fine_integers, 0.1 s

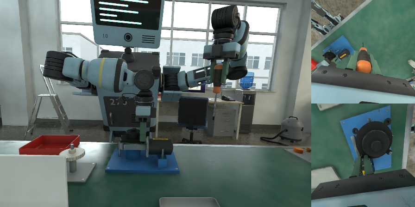R 440 96 108, 1 0 -100, -100 2 -1, 8. L 430 362 329, -1 -1 -100, 72 69 -1, 29. Base. Camera 995 107 318, -99 6 -15, 5 100 4
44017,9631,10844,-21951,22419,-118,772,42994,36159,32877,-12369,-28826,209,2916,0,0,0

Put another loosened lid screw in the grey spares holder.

44029,9632,11195,-21954,22426,-114,0,42991,36155,32905,-12370,-28826,208,45,-7,17,0
